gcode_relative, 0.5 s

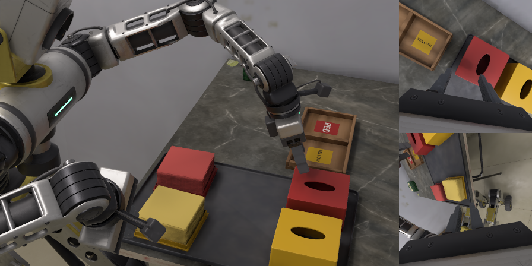R 333 -233 171, 2 62 -79, -3 -79 -62, 20. L 583 118 103, 35 7 -93, 20 -98 0, 62. Base. Camera 594 -834 756, -20 82 -54, 97 24 1

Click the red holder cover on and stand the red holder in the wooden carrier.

T2 G91 G1 X36.0 Y0.2 Z-3.2 A0.4 B-2.6 C-12.3 S61.6
